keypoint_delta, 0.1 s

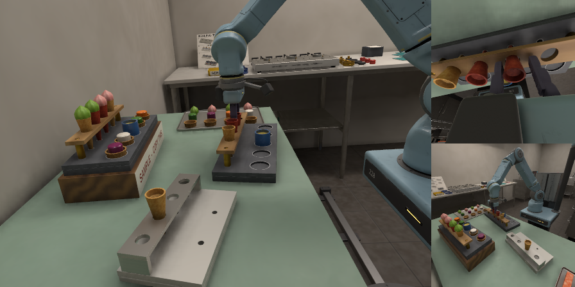R 32 242 764, 1 100 -1, 19 1 98, 40. Base. Camera 1186, -3 37 93, 100 8 0

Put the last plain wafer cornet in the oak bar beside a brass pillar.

R500496500 B500500500
